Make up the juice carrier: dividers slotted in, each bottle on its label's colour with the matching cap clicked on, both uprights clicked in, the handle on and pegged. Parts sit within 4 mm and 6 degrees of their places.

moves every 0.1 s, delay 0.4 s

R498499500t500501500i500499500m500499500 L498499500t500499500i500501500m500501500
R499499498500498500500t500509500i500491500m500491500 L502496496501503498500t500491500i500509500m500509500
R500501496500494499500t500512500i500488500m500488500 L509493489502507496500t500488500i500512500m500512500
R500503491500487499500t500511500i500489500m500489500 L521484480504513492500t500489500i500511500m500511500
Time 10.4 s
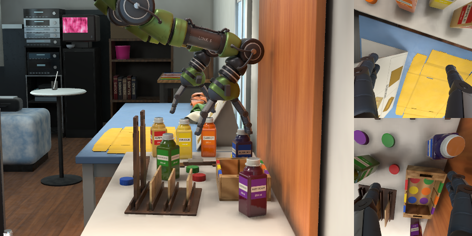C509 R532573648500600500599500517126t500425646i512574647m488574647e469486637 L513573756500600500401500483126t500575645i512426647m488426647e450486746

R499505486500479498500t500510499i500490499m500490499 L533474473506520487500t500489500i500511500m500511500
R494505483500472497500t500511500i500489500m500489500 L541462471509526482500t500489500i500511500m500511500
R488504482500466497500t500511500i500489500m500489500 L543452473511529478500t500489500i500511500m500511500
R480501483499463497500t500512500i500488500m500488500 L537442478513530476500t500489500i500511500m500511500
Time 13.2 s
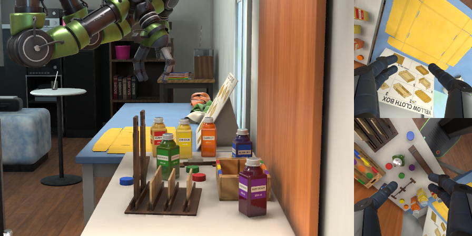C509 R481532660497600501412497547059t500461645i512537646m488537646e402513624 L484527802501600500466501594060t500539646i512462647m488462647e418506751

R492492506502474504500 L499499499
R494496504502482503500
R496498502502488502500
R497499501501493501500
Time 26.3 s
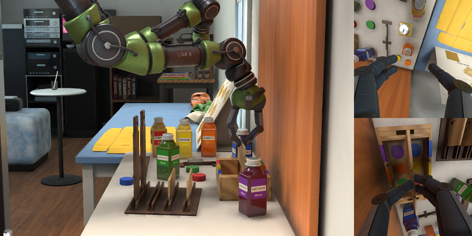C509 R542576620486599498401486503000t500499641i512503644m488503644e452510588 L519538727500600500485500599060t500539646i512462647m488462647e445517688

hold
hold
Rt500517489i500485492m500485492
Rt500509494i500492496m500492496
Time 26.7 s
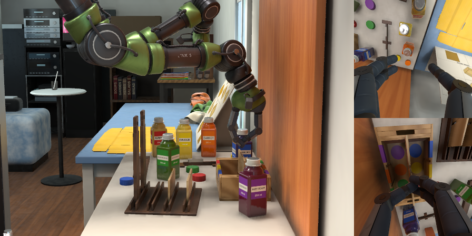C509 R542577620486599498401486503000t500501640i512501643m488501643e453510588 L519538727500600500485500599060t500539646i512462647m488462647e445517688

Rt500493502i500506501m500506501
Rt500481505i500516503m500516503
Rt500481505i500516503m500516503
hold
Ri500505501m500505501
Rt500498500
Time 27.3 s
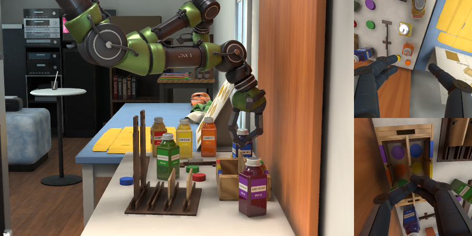C509 R542577620486599498401486503000t500495642i512507645m488507645e453510588 L519538727500600500485500599060t500539646i512462647m488462647e445517688

hold
R499503500
R499507500t500501501i500499500m500499500
R499511500
R499513500
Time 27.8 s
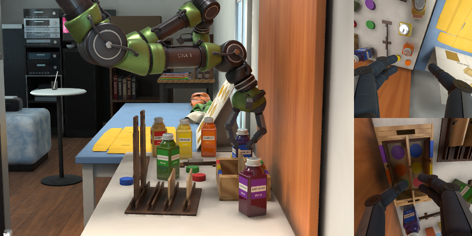C509 R542577620486599498401486503020t500481645i512518647m488518647e453510588 L519538727500600500485500599060t500539646i512462647m488462647e445517688

R498516500
R498516500
R498515500
R499511499
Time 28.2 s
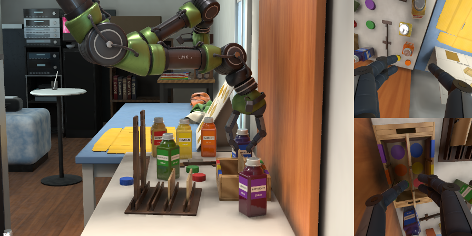C509 R542580620486599498401486503018t500482646i512517647m488517647e453510588 L519538727500600500485500599060t500539646i512462647m488462647e445517688

hold
hold
hold
hold
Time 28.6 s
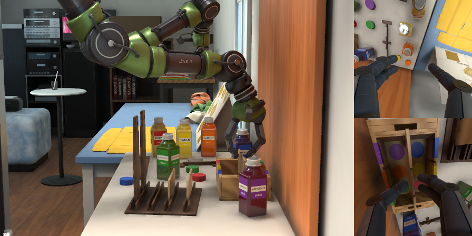C509 R542585621486599498401486503018t500482646i512517647m488517647e454509589 L519538727500600500485500599060t500539646i512462647m488462647e445517688

Rt500506500i500495500m500495500
hold
Rt500506500i500494500m500494500
R499500500t500507500i500494500m500494500
Rt500506500i500494500m500494500
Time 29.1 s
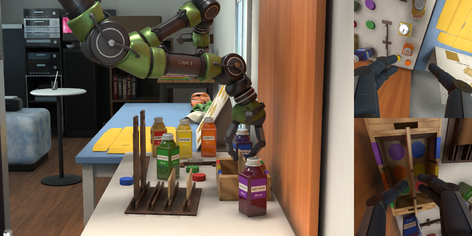C509 R542586621486599498401486503016t500483646i512516647m488516647e454509589 L519538727500600500485500599060t500539646i512462647m488462647e445517688

R499500499501500500500t500506500i500494500m500494500
R499499498502500500500t500507497i500495498m500495498
R499500497503500500500t500518490i500486493m500486493
R499501497t500528481i500478487m500478487
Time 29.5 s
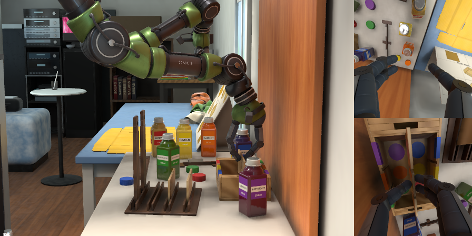C509 R542586621486599498401486503003t500490647i512510647m488510647e454509589 L519538727500600500485500599060t500539646i512462647m488462647e445517688

R498503497t500530479i500476486m500476486
R498504498t500529481i500476487m500476487
R498505498
R499505499
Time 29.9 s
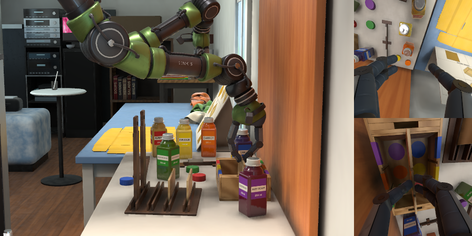C509 R542586620486599500401486503000t500492645i512509647m488508647e454509588 L519538727500600500485500599060t500539646i512462647m488462647e445517688

R499505499
R499505499
R499505499
R499505499
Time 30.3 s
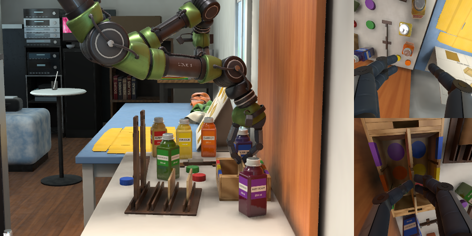C509 R542588620486599500401486503000t500493645i512509647m488508647e454509588 L519538727500600500485500599060t500539646i512462647m488462647e445517688

R499506499
R499506499
hold
R499499499
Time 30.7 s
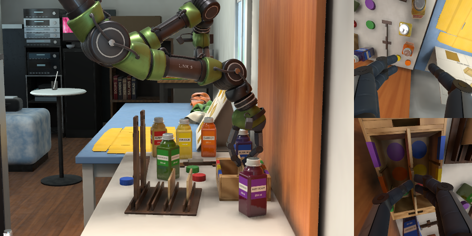C509 R542590620486599500401486503000t500493645i512509647m488508647e455509588 L519538727500600500485500599060t500539646i512462647m488462647e445517688

hold
hold
hold
Rt500528482i500475486m500475486
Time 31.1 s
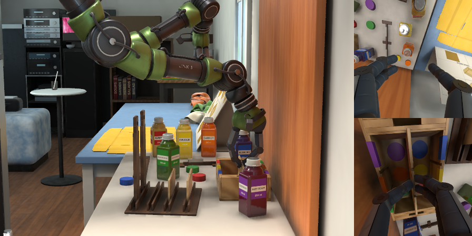C509 R542590620486599501401486503000t500493645i512509647m488508647e456508589 L519538726500600500485500599060t500539646i512462647m488462647e445517688

hold
R498500499t500523487i500480490m500480490
Rt500509496i500492497m500492497
Rt500499500i500501500m500501500
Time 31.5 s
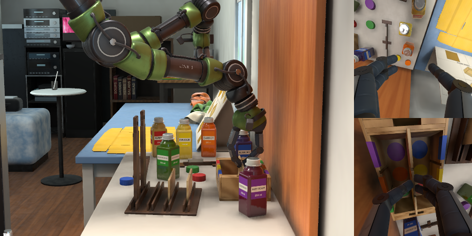C509 R542590620486599500401486503000t500493645i512509647m488508647e455509589 L519538727500600500485500599060t500539646i512462647m488462647e445517688

Rt500498500i500502500m500502500
Rt500497500i500503500m500503500
Rt500497500i500504500m500504500
R499499499t500492500i500507500m500507500
Ri500505500m500505500
hold
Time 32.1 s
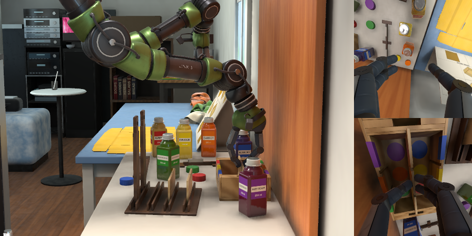C509 R542590620486599500401486503004t500490645i512511647m488511647e455509588 L519538727500600500485500599060t500539646i512462647m488462647e445517688

hold
R499498499
R498490498
R496481497500500499500
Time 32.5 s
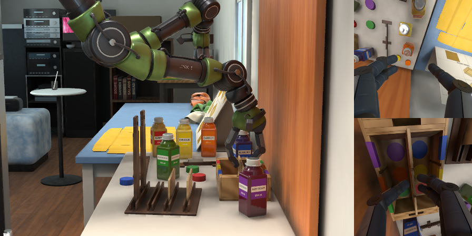C509 R542590620486599500401486503017t500482645i512517647m488517647e455509588 L519538727500600500485500599060t500539646i512462647m488462647e445517688

R488472488499501498500
R476466477497501497500
R460467463497502496500
R447470452499502495500
R438479443503502495500
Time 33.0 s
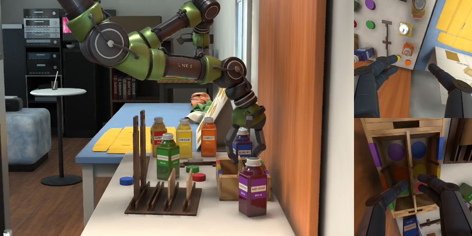C509 R542586619487599500401487503018t500482645i512517647m488517647e452511587 L519538727500600500485500599060t500539646i512462647m488462647e445517688

R434488439505502495500
R434499438507501496500
R438507441507501497500
R450511452507502502500
